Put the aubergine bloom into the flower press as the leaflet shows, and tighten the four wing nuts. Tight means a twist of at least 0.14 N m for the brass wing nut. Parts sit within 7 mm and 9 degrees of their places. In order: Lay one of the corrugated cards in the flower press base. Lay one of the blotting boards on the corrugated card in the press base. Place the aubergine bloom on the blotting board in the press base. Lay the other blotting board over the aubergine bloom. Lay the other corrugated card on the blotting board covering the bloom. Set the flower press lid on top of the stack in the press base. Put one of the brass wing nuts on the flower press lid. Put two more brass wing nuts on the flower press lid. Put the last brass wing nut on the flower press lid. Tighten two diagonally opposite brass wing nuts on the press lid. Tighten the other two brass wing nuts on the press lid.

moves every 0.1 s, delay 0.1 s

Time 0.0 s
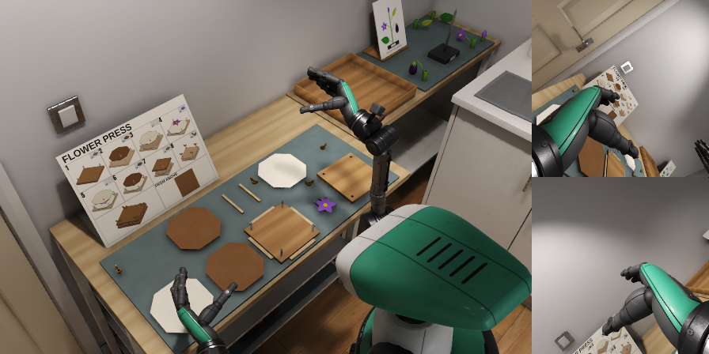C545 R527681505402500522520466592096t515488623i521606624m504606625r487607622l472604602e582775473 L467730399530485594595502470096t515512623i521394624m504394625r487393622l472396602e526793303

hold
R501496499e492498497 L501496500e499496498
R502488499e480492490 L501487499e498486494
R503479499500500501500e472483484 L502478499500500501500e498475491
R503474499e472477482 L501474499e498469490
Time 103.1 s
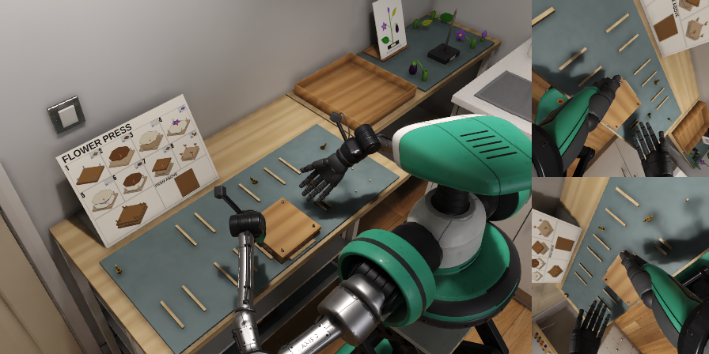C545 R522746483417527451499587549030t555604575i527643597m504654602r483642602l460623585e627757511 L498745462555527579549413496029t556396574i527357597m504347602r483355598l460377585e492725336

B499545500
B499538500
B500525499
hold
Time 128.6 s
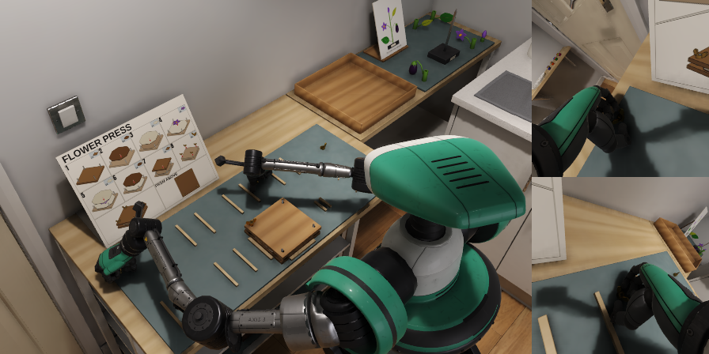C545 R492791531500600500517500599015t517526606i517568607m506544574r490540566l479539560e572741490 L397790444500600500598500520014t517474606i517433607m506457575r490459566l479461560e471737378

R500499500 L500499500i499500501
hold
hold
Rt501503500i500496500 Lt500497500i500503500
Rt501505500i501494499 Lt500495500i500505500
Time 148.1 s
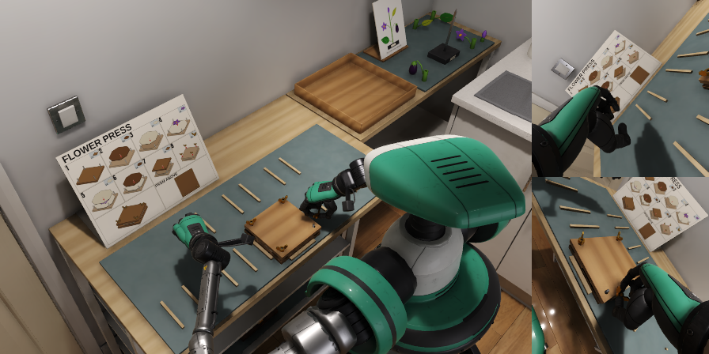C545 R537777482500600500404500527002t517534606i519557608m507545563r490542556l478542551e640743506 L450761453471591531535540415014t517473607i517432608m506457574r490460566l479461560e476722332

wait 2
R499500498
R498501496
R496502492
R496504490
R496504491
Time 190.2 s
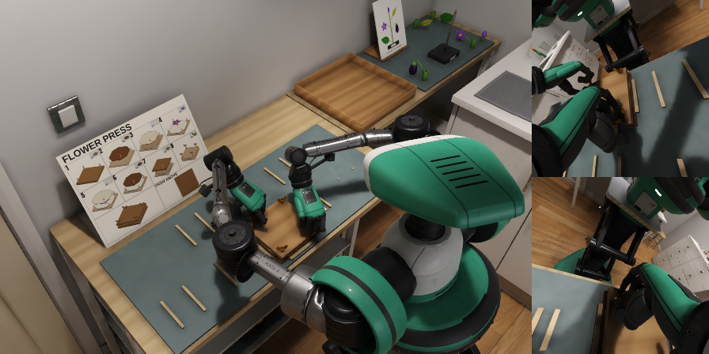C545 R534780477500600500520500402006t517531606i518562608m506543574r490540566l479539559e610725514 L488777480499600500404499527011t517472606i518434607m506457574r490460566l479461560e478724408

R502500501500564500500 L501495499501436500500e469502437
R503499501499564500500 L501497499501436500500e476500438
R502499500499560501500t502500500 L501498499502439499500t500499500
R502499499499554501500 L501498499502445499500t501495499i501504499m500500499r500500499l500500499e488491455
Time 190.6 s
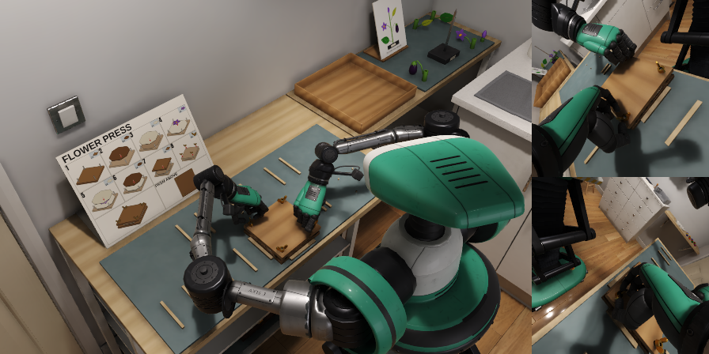C545 R535781478501600500438501422007t517531606i518563608m506543574r490540566l479539559e630722515 L487776480498600498417498444011t517472606i518434607m506457574r490460566l479461560e468724385

R501499499499549501500 L501499498502450499500t500498500i500502500m500500501r499500500
R501499499500547501500 L501498499501453500500t500497499i500503499m500499500
R501499499500546501500 L501498499501455500500t501491497i501508497m500500497r500500498l500499498
R501499500500546501500i500500499 L501499500501455500500t500500501i500501501m499500500r501500500l500500501
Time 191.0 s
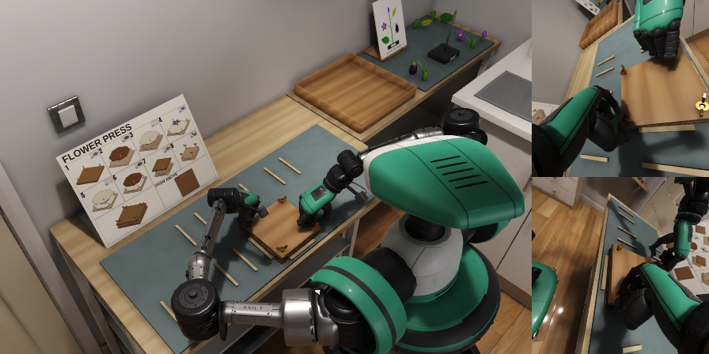C545 R535781478501600500402501478007t518531606i518563608m506543574r490540566l479539559e637721514 L487775480500600499472499404006t517468605i518437607m506456574r490460566l478461559e466719374

R501499500500547501500 L501500500501452501500t500498500i500503500m500501500r500500499l501500500
R501499500500549501500t501500500 L501499500500450501500t499504502i499496502m500500502r500500501l501500501
R500499500500553500500 L500499500500447501500t500503501
R500499500500558500500 L500499500500442501500
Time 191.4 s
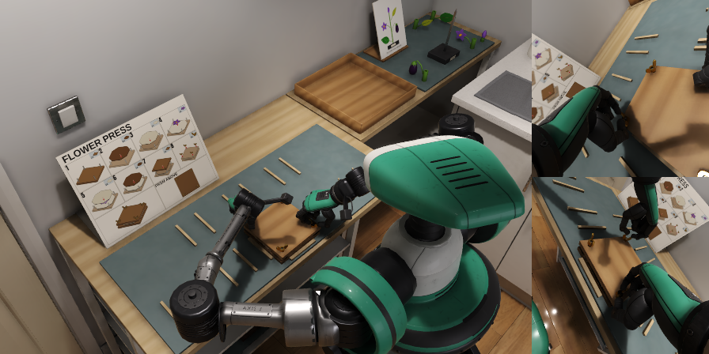C545 R536781478500600499410500543007t518531606i518564608m506543574r490540566l479539559e628728514 L487775479500600499537499407003t517467606i518439607m506457574r490460565l479461559e467720378

R501499500500556500500t499500500 L500502500501444501500
R501499499500547500500i500499500e451520491 L501507500500452501500e512510539
R501500499500531499500 L501508500499468501500e510507528
R501500500500515499500i500498500 L501505500499484501500e506503516
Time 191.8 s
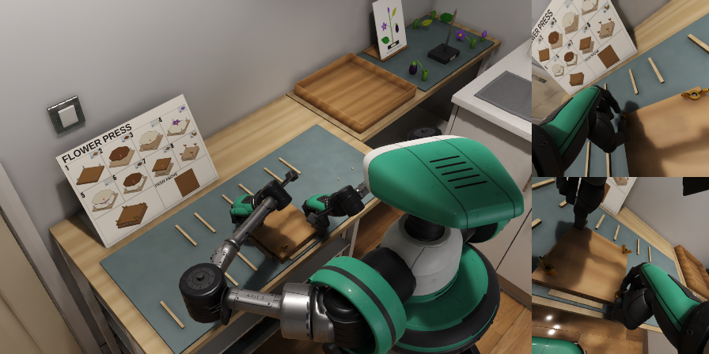C545 R536780478499600499459500591008t517531606i518563608m506543574r490540566l479539559e610737511 L487777479501600501589500454006t518469606i518437608m506457574r490460566l479461559e471724392

R502500500
hold
hold
R501499499501486499500t500498500i500502499 L501501499500503500500
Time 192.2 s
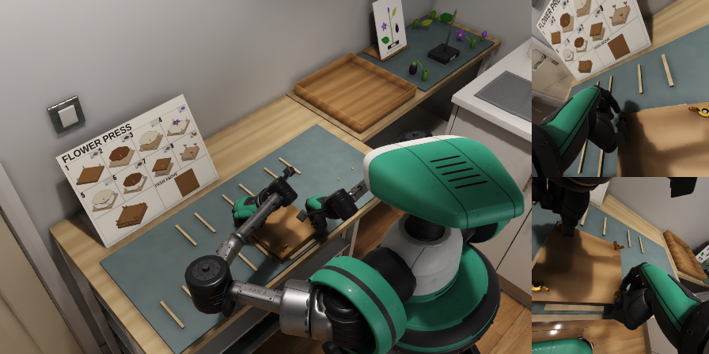C545 R536780478499600500466500594007t517531606i518562608m506543574r490540566l479539559e608737511 L487778479500600500592500461006t518469606i518437608m506457574r490460566l479461559e471725393

R501497499501471499500t500497500i500503499 L501503499500507500500
R501493500500454500500 L501503499500510500500
R500490501500444500500t500499500e558470508 L501501500500512500500
R500491501500440500500i500501501e557470503 L501500500500512500500
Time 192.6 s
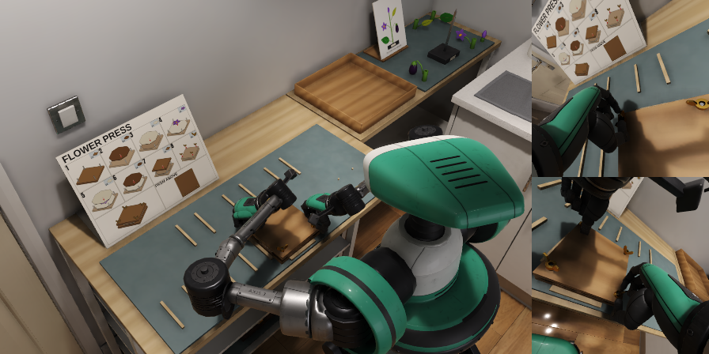C545 R536779478501600500429501570011t517528606i518565607m506543574r490540566l479539559e624730514 L488779479500600500588500452006t518469606i518437608m506457574r490460566l479461559e470725390

R499494500500441501500e547474499 L500499500500512500500
R499497500499445501500e532478498 L499500499500511499500
R498497500499449501500 L499500500500511499500
R498498500499452501500t500503500i500497500 L500500500500510500500
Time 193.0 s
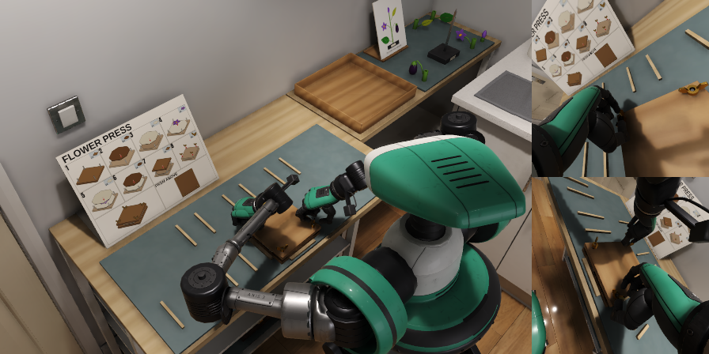C545 R536777478502600501400502499011t517528606i518566608m506543574r490540566l479539559e637720514 L488779479500600500579500438007t518469606i518437608m506457574r490460566l479461559e469724386

R499499500499452501500t500503499i500497499 L500500500500510500500
R499499500499452501500t501508497i501492496m500500498r500500498l500500498 L500500500500510500500
R498499500499448500500t500500499i500498499m499500500r500501500l501500500 L499500500500510500500
R498500499499443500500t501504498i501495498m500500498r500500498l500500499 L500500500500511500500
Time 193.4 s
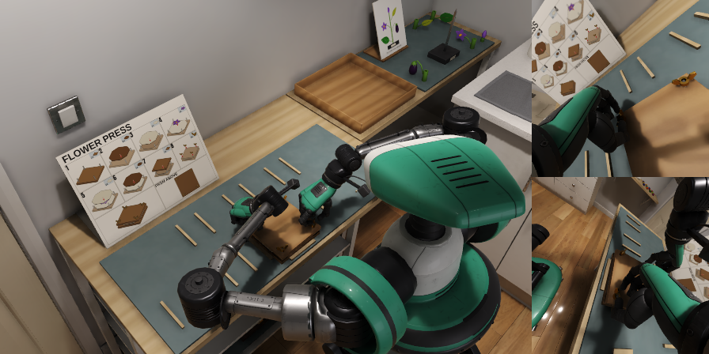C545 R536777478501600501422501437003t518534605i518560606m506543573r490540565l479539558e631721515 L488779479500600500569500428007t518469607i518437608m506457574r490460566l479461559e468723383

R498500498499438500500t500497502i500501502m500500501r500500501l500500501e451508502 L499500500500512499500i500501500
R499499498500437500500i499503502 L499500500500513499500
R499499498500436500500t499497502m500500502 L500500499500513500500t499499500
R500500498500436500500e443500492 L500500499500513500500
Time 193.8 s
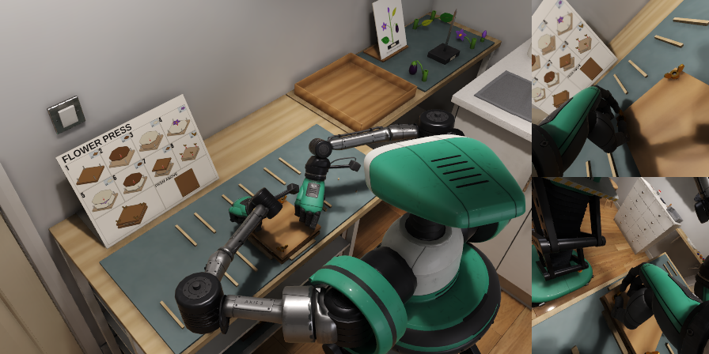C545 R535777477500600500496500400006t518532606i518562608m506543574r490540566l479539559e611724515 L487779479500600500556500417007t518469607i518437608m506457574r490460566l479461559e467722380

R500503499500442500500 L500500500500512500500
R500507500501453499500 L499500500500510499500
R500509500 L500499500500506500500
R500508500501503500500 L500499500t498500499
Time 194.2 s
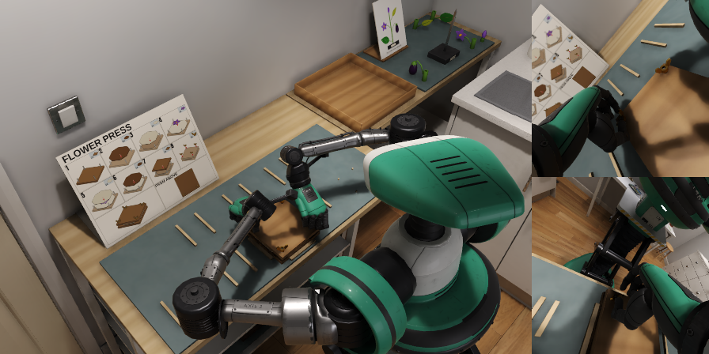C545 R535778477500600499564499423007t517531607i518563608m506543574r490540566l479539559e596724511 L487779479500600499542499409006t518469607i518437608m506457574r490460566l479461559e467722378

R501506501501522500500e516501505
R501503502501529500500e523500507
R500500501500524500500
R500500500500513500500
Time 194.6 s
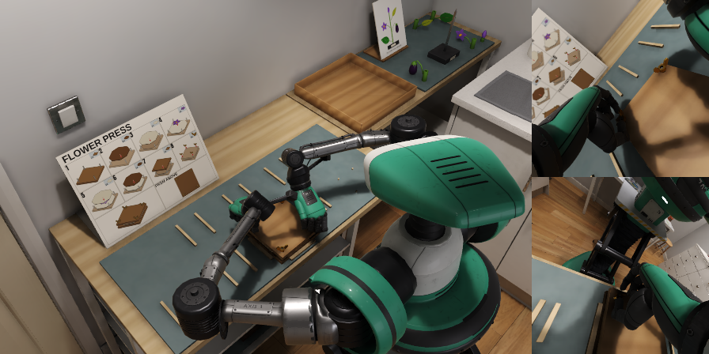C545 R535780477500600500540500409007t516531607i518563608m506543574r490540566l479539559e602725513 L488779479500600499541500409007t517469606i518437608m506457574r490460566l479461559e467722378

Lt499499500
Rt502501500
hold
Rt502501499 L500500500500501499500
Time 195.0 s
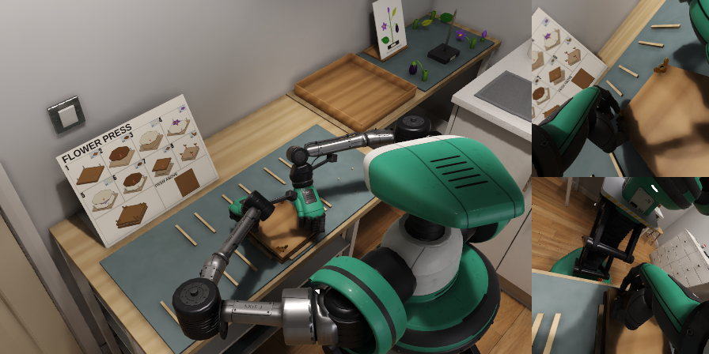C545 R535780477500600500534500406007t516531607i518563608m506543574r490540566l479539559e603725513 L488779479500600499542500409006t517469606i518437608m506457574r490460566l479461559e467722378

L499500500501505499500
Rt503501499 L499500500501509499500
L499500499500511500500
L499500499500511500500t500499500e499495495
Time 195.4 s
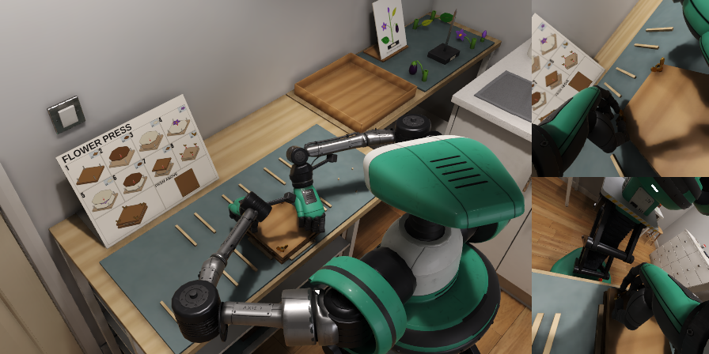C545 R535781477500600500534500406007t517531606i518563608m506543574r490540566l479539559e603725513 L488779479500600500532500405006t517469606i518437608m506457574r490460566l479461559e467722376

L499500500500511500500
L499500500500511500500
L499500500500512500500
Rt503502499 L499500500500512500500t498499500
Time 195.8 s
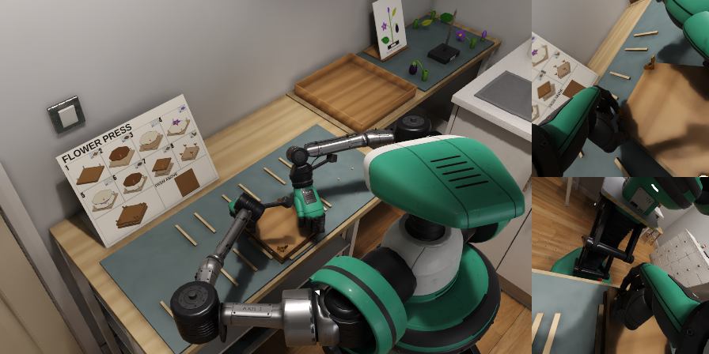C545 R535781477500600500534500406007t517531606i518563608m506543574r490540566l479539559e603725513 L487779479500600500517500401006t519469606i518437608m506457574r490460566l479461559e466721375

L499500500500511500500
L499500500500511499500
L499500500500512499500
L499500500500511500500t496500499
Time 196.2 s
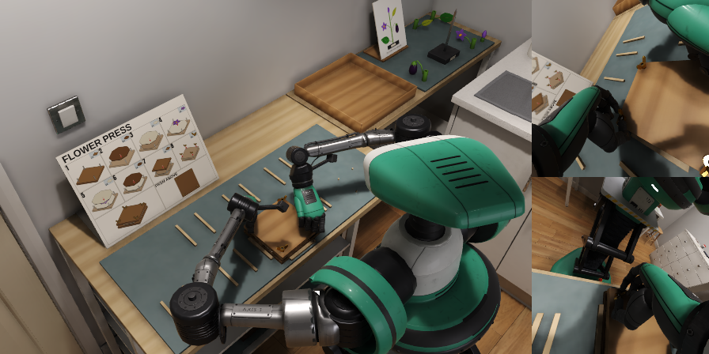C545 R535781477500600500534500406007t517531606i518563608m506543574r490540566l479539559e603725513 L487779479501600500502500400007t519469607i518437608m506457574r490460566l479461559e466720374

Rt504502500 L499500500500509500500i500501499
L499500500500506500500
Rt504502499 L499500500500505500500
L499500500500504500500t495499500
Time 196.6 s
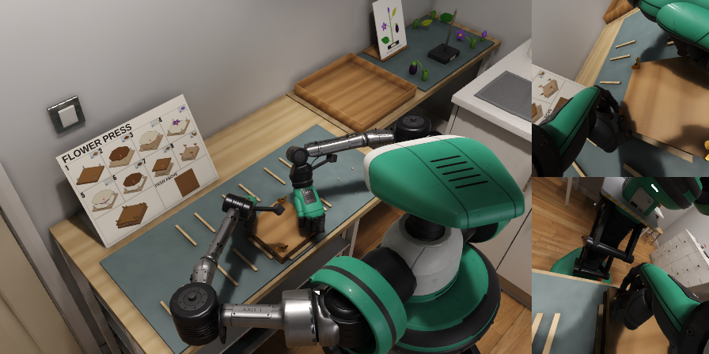C545 R535780477500600500534500406007t517531607i518563608m506543574r490540566l479539559e603725513 L487779479500600500492500400007t519469606i518437608m506457574r490460566l479461559e466720374

L499500500500504500500
L499500500500504500500
L499500500500504500500t494499500
Rt503503499 L499500500500505500500
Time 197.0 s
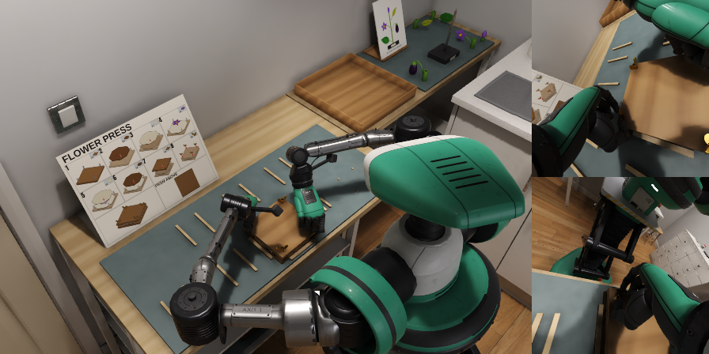C545 R535781477500600500534500406007t518531606i518563608m506543574r490540566l479539559e603725513 L487779479500600500488500401007t519469607i518436608m506457574r490460566l479461559e466720374

L499500500500505500500i501502499
L499501500500504500500t494500499
L499501500500504500500i501503498
L499500500500504499500t493500499
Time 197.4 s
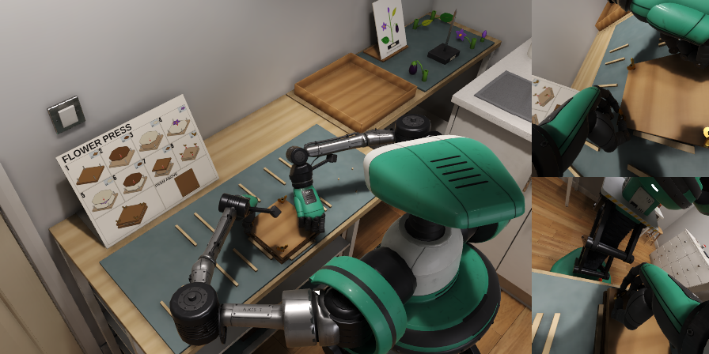C545 R535781477500600500534500406007t517531606i518563608m506543574r490540566l479539559e603725513 L488779480500600500482500402007t519469606i518436608m506457574r490460566l479461559e466720374

L499500500500505499500
L499500500500505500500
L499500500500504500500i500504499
L499500500500504500500
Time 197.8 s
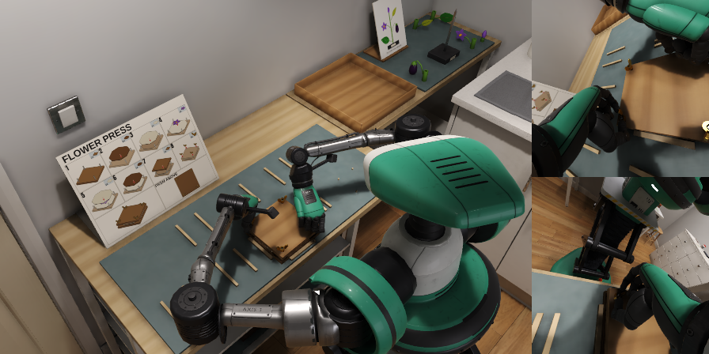C545 R535781477500600500534500406007t517531606i518563608m506543574r490540566l479539559e603725513 L488779480500600500477500403007t518469606i518436608m506457574r490460566l479461559e466721374

R500500500 L500500500500500500500
Lt493499499i501504498
hold
L500500500500500500500
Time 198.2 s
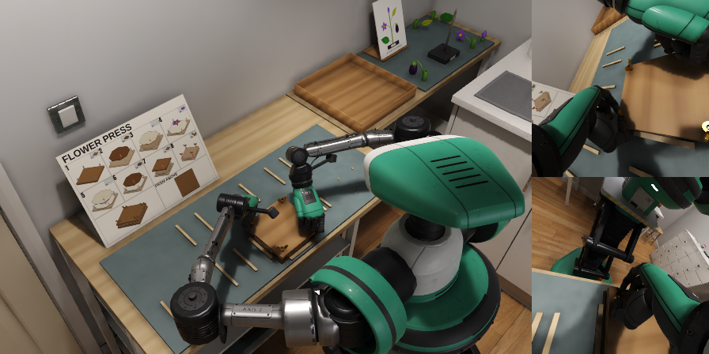C545 R534781477500600500534500406007t518532606i518563608m506543574r490540566l479539559e603725513 L488779480500600500478500403007t517469606i518437608m506457574r490460566l479461559e466721375

hold
R501499500500501500500
R501499500500505500500
R501499500500509501500t502502499
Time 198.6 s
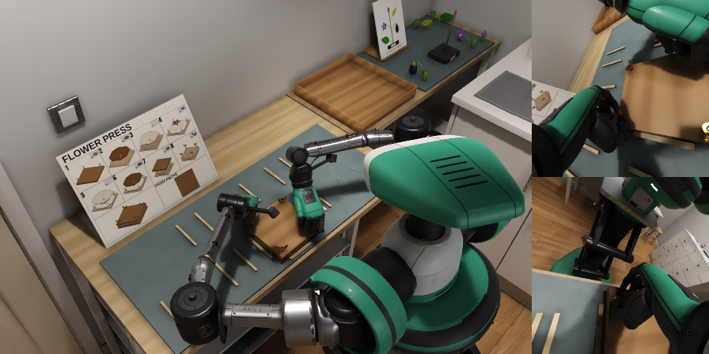C545 R534781477501600500532500405007t518532606i518563608m506543574r490540566l479539559e603725513 L488779480500600500478500402007t517469606i518437608m506457574r490460566l479461559e466721375

R502499500500511501500
R502499500500512500500 Li501504498
R502499500500511500500t502502499 L499500499
R501499500500511500500
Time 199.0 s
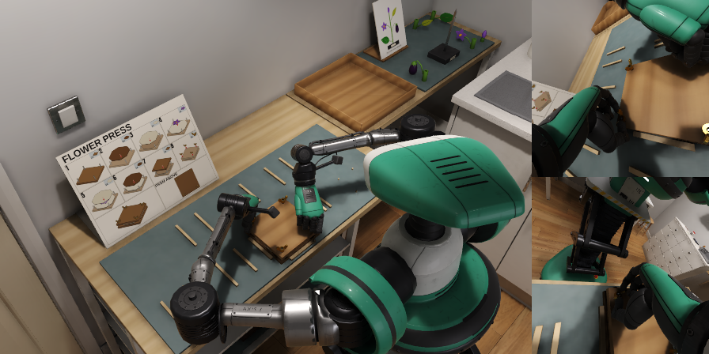C545 R534780477500600500517500401007t517532606i518563608m506543574r490540566l479539559e608725514 L488779480500600500478500402007t517469606i518437608m506457574r490460566l479461559e466721375

R501500501500512500500
R501500500500512500500t503501499i500499500 Lt495498499
R501499500500512500500
R501499500500511500500 Li501505497
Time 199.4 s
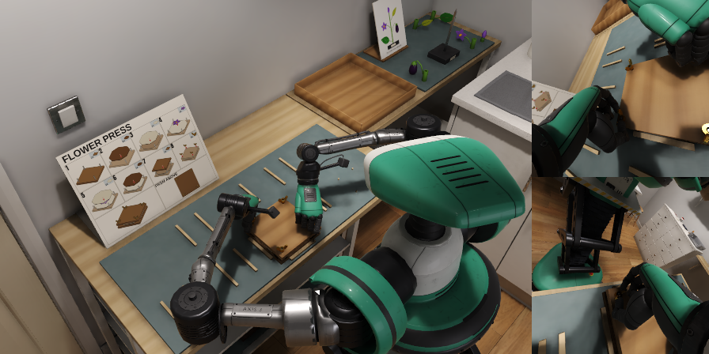C545 R535780477500600500501500400007t516531606i518563608m506543574r490540566l479539559e612726515 L488779480500600500478500402007t517469606i518437608m506457574r490460566l479461559e466721375

R501499501500511500500e511496502
R501500501500512500500
R501499501500512500500t505502499i500498499
R501500501500511500500
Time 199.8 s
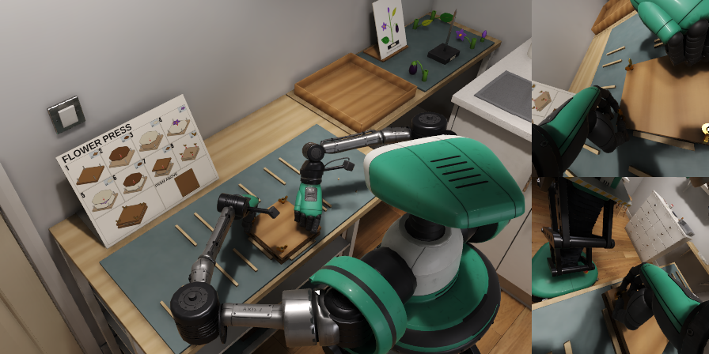C545 R535780477500600500486500401007t516531606i518563608m506543574r490540566l479539559e616725515 L488779480500600500478500402007t517468606i518436608m506457574r490460566l479461559e466721375

R500500501500508500500 Li501506497
R500499500500506500500t506502499
R500499500500505500500 Lt496499499
R501499501500505501500t507502499i500497499
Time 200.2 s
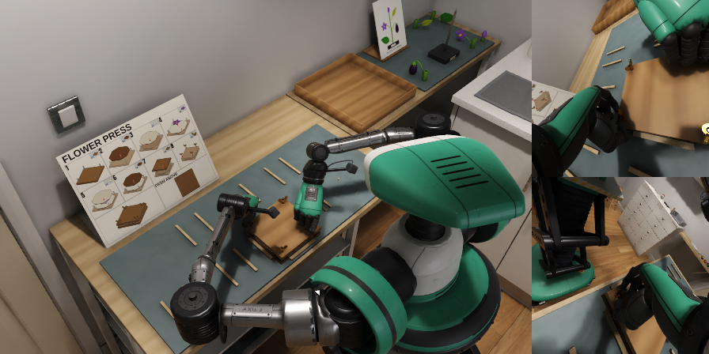C545 R535780477500600500478500403007t516531606i518563608m506543574r490540566l479539559e618725515 L488779480500600500478500402007t517469606i518437608m506457574r490460566l479461559e466721375

R501499501500505500500
R501499501500504500500
R501499500500504500500t508502500 Li501507497
R500500500500500500500 L500500500500500500500
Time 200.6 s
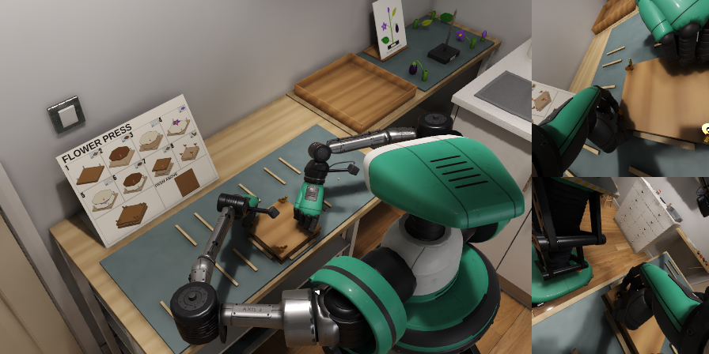C545 R535780477500600500473500404007t516531606i518563608m506543574r490540566l479539559e619725515 L488779480500600500478500402007t517469606i518437608m506457574r490460566l479461559e466721375

hold
Rt509502499i500497498
hold
hold
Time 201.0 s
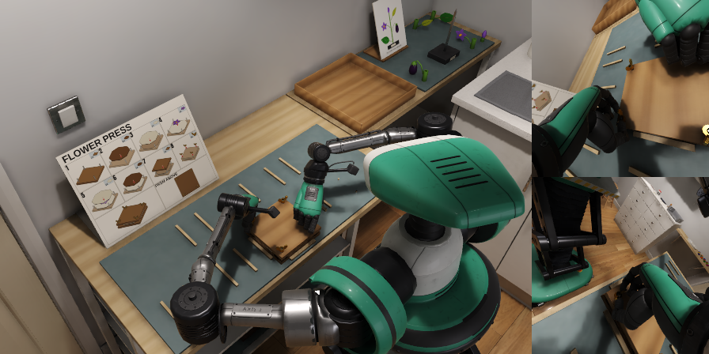C545 R534781477500600500474500403007t517531606i518563608m506543574r490540566l479539559e619725515 L488779480500600500479500402007t517469606i518437608m506457574r490460566l479461559e466721375

hold
hold
R500500500500500500500i499497499 Lt497498499
hold
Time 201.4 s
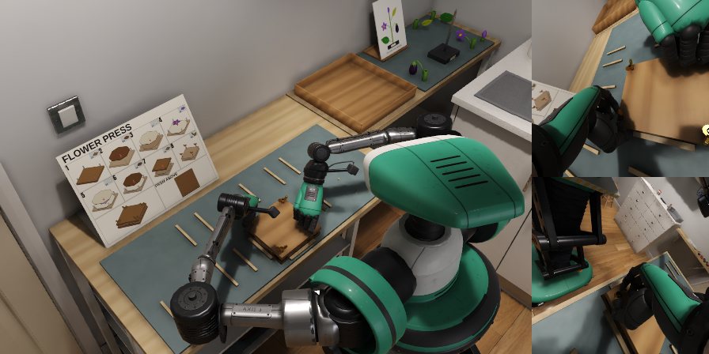C545 R534781477500600500475500403007t518531606i518563608m506543574r490540566l479539559e618725515 L488779480500600500479500402007t517469606i518437608m506457574r490460566l479461559e466721375

hold
hold
R500500500500500500500i500497499
Rt507503500
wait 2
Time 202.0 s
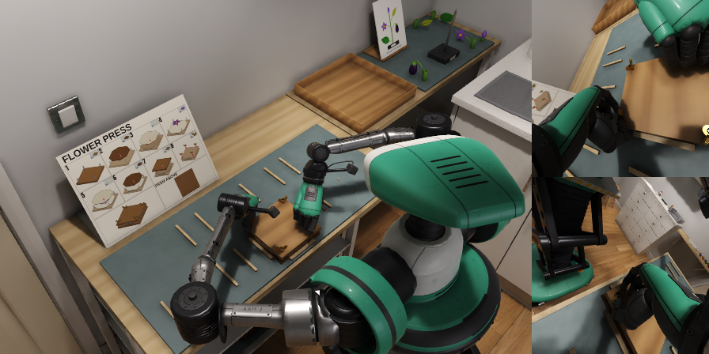C545 R534781477500600500476500403007t518531606i518563608m506543574r490540566l479539559e618725515 L488779480500600500479500402007t517469606i518437608m506457574r490460566l479461559e466721375

R501499500500500500500t507501500i499499499 L500499499500499500500t497500499i501505497
R502499500500498500500t507497500i499502499 L500499499500496500500t497504500i501501497
R502498500500494501500t507496500i498503498 L499498499500493500500t497505500i501500497
R502496500500491501500t506496500i499503498 L499496499500490500500t497505501i500499498
R501493500500489500500t503497501i499503501 L500493498501488500500i500498499
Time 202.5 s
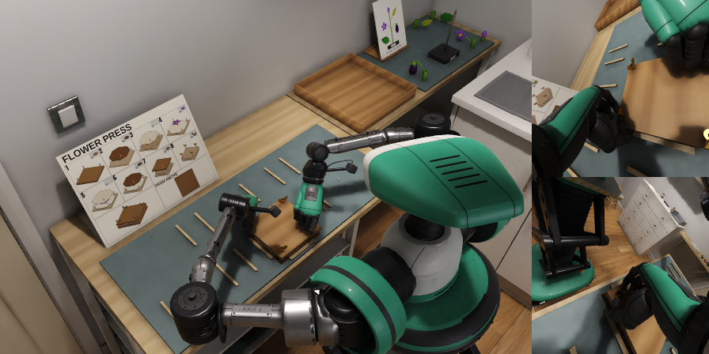C545 R535780478500600500482500402012t524528607i518565607m506543574r490540566l479539559e617725515 L488779480500600500486500401011t516473606i518437605m506457574r490460566l479461559e466721374

R498489502500489500500t498498500 L502490496501489501500i499497501
R493488508500490500500t494500500i500501501 L506488492t502500500i499497502
R487488514500493500500t493501499 L512488486500500500500t503499500
R480492522 L520491477499507499500
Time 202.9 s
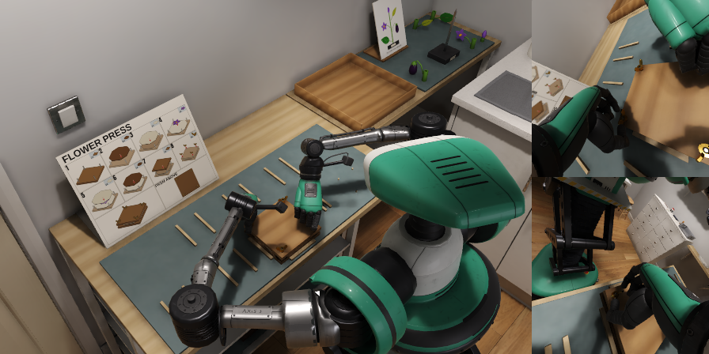C545 R533776480500600500496500400015t521526607i517568608m506543574r490540566l479539559e611724515 L489775477499600501498501400014t515475607i517434607m506457574r490460566l479461559e466719371

R474495529500498500500e474496496 L526494470499512499500i500499501
R471498533t499500500e470495495 L529497466500516500500
R470498534e468495493 L529499466500517500500
R473499531 L527500468500516499500
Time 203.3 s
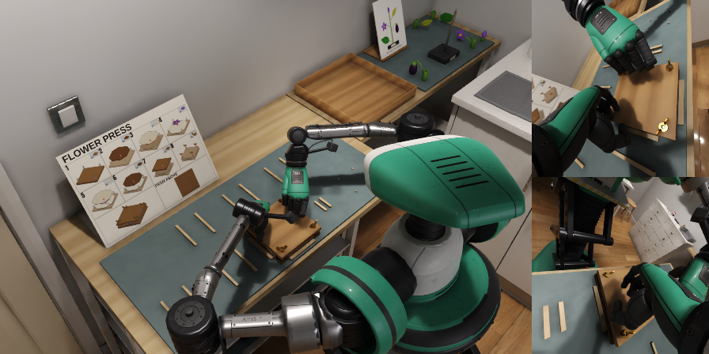C545 R523774491500600499499499400014t517526606i517568608m506543574r490540566l479539559e600723513 L499773466499600501481500402014t517474607i517433608m506457574r490460566l479461559e466718361

R476499527 L524499473499514499500
R483500520 L518499480499510500500e501495488
R489500513 L512499487499506500500
R495500506 L505499494500503500500
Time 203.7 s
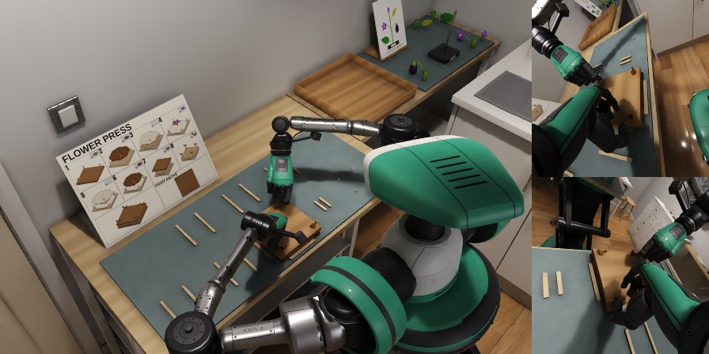C545 R514774501500600499499499400014t517526606i517568608m506543574r490540566l479539559e590722509 L508773456499600500465500407014t517474607i517433608m506457574r490460566l479461559e467717356

hold
hold
Rt500503500i500497500 L502501503500500499500t500497500i500503500
Rt500502500i500498500 L503502505t500498499i500502499
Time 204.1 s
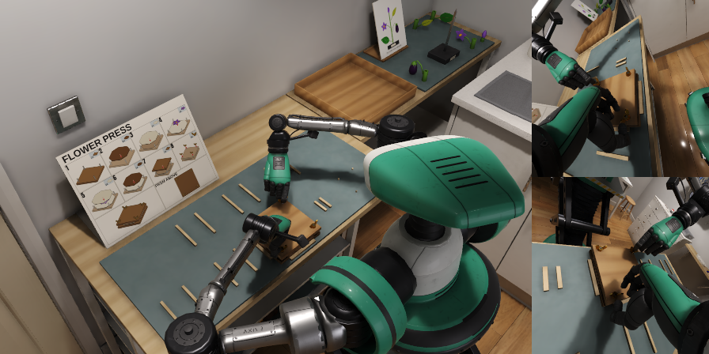C545 R513774502500600500499500400014t517526606i517568608m506543574r490540566l479539559e590722509 L509773455500600500463500407014t517474607i517433608m506457574r490460566l479461559e467717356

Rt501507497i501493497m500500498r500500498l500500499 L502504504500499499500t501492497i501507497m500500498r500500498l500500499
Rt500503500i500497500m500501500r499500500l501500500 L500505501t500497500i500503500m500499500r500500501l500501500
Rt501504499i501495499m500500499r500500499l501500500 L500508500500498500500t501497499i501504499m500500499r500500499l500500499
Rt500498502i500500502m500500501r500500501l500500501 L500510500500501500500t500503501i500500501m500500501r500500501l500500501
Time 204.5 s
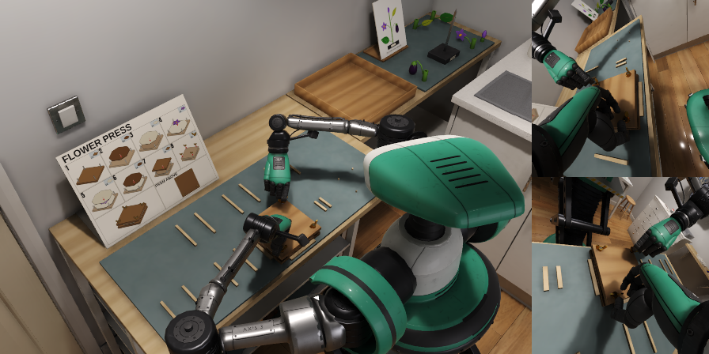C545 R513774502500600500499500400006t518532605i518562607m506544573r490540565l479539559e590722509 L509775456501600500464500407006t517468606i518438607m506456573r490460566l479461559e467718357

R497500500501501500500t500501500i500497500 L501509500500511500500t500500499i500503499
R495501500t499499501i499502501 L500507500500524500500t500493497i501508497m500500498r500499498l500500498
R495501500 L500504500500537500500t500499500i500501500m500500501r500499500l501500500
R498501500500501500500i500502500 L500502500500545500500t500502502i499497502r500500501l500500501
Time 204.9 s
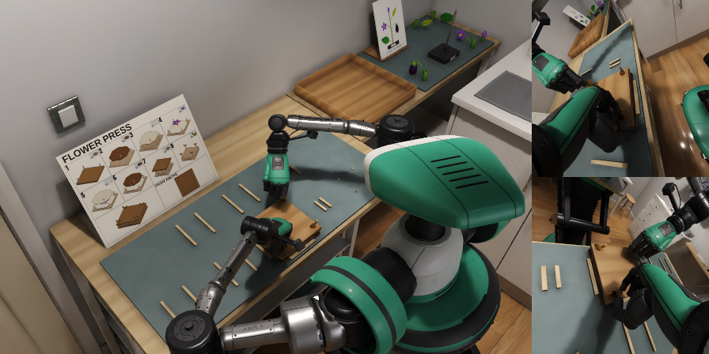C545 R512774502500600501498501400006t517532606i518562608m506543574r490540566l478539560e589722509 L509778456500600500445500416001t518465604i518441606m506457572r490460565l479461558e466720360

R500500500500502500500 L501500500500552499500i499496502
L501500500500555499500i500497501
R500499500500502500500 L501500500500557499500e504506548
R500500500 L501500500501558500500
